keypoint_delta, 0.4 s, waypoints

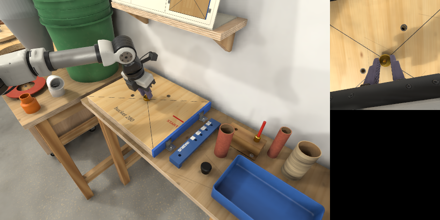R -86 471 603, 19 95 26, 79 1 -61, 24. Base. Camera 534, -2 68 73, 100 3 0

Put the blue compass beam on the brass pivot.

R501483500496499502503499496 B500500500
